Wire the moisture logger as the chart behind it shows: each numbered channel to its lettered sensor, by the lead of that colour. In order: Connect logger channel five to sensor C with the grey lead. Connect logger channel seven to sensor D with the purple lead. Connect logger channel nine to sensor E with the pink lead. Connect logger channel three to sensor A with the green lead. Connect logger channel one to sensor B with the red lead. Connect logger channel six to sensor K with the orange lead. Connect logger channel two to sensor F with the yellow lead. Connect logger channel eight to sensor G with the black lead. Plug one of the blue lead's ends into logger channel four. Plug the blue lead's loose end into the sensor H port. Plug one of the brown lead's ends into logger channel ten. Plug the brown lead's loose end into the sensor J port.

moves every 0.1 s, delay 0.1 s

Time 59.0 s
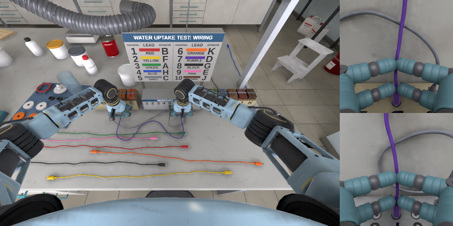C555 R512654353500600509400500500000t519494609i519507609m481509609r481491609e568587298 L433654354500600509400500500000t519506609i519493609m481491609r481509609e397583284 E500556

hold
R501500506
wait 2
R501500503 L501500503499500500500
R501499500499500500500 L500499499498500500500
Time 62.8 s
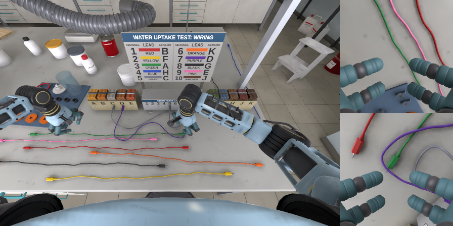C556 R515644328500600500446500584029t519477609i519523609m481523609r481477609e580593287 L381643327500600500451500413029t519522609i519477609m481478609r481522609e374564254 E500556

R504501490500521501500 L460499490500477500500
R504501490500522501500 L460499490500477500500
R504501490500522500500 L459500489500477501500
R505501490500522500500 L457500489500478501500
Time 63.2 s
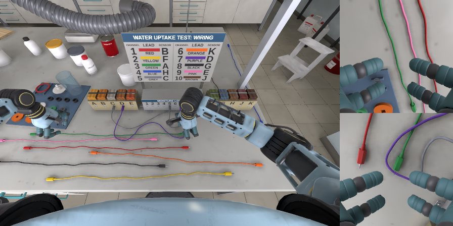C556 R516644325500600500467500594029t519477609i519523609m481523609r481477609e582595285 L368643324501600500475500403029t519522609i519477609m481478609r481522609e373562252 E500556

R505502491500520500500 L455502488500481501500
R505501492500518500500 L453503488500485501500
R504501493500515500500 L459504488
R503500494500511500500 L468504490
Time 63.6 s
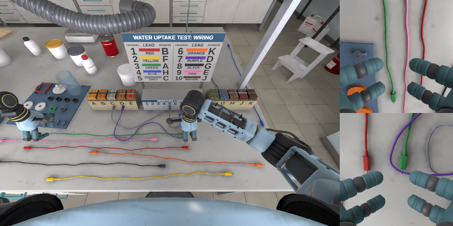C556 R517645322500600500492500600029t519477609i519523609m481523609r481477609e583598281 L352644321501600499498499400029t519522609i519477609m481478609r481522609e373562252 E500556

R502500496500507500500 L481503493
hold
hold
hold
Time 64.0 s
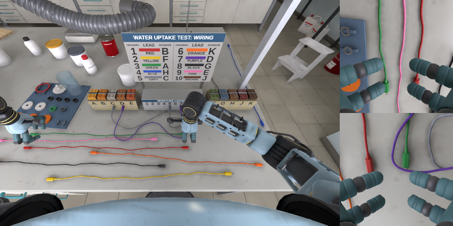C556 R518645321500600500500500600029t519477609i519523609m481523609r481477609e583598281 L345645319500600500500500400029t519522609i519477609m481478609r481522609e374563253 E500556

hold
B500503500
B499511500
B499522500
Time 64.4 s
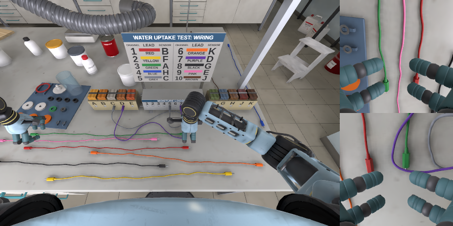C556 R517645321500600500500500600029t519477609i519523609m481523609r481477609e582598281 L344645319500600499500499400029t519522609i519477609m481478609r481522609e373563253 E500556

B498533499
B497543499
B497550500
B497553500
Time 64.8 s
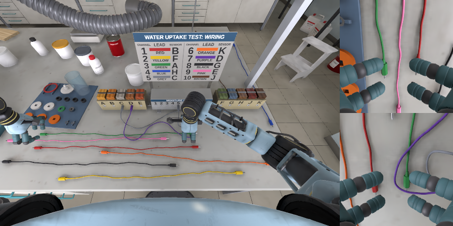C556 R517645321500600500500500600029t519477609i519523609m481523609r481477609e582598281 L344645319500600499500499400029t519522609i519477609m481478609r481522609e373563253 E500556

B497554499
B497552499
B497547499
B497539500
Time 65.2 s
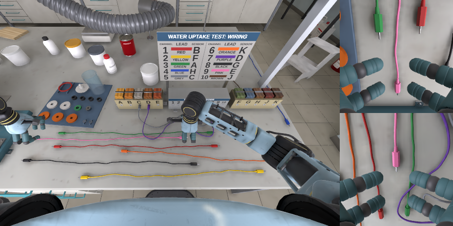C556 R518645321500600500500500600029t519477609i519523609m481523609r481477609e586598281 L345645319500600499500499400029t519522609i519477609m481478609r481522609e377563253 E500556

B498529500
B499518500
hold
hold
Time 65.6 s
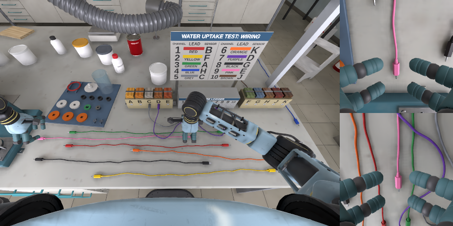C556 R519645321500600500500500600029t519477609i519523609m481523609r481477609e585598281 L346646319500600499500499400029t519522609i519477609m481478609r481522609e376563253 E500556

hold
hold
hold
R497507499t500502500i500498500m500498500r500502500 L498509498t500498500i500502500m500502500r500498500
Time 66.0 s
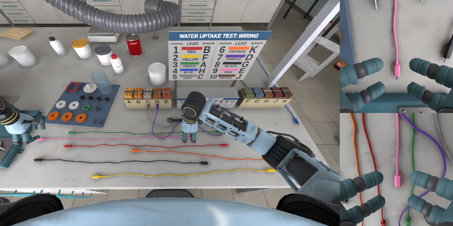C556 R517645321500600500500500600029t519477609i519523609m481523609r481477609e582598280 L345645319500600499500499400029t519522609i519477609m481478609r481522609e373563253 E500556

R499516500t500505500i500495500m500495500r500505500 L500516499500499500500t500495500i500505500m500505500r500495500
R500525501500499500500 L502524499
R499530501t500505500i500495500m500495500r500505500 L502529499501498500500t500495500i500505500m500505500r500495500
R499531501t500500501i500499500m500499500r500501500 L501531499t500499500i500501500m500501500r500499500
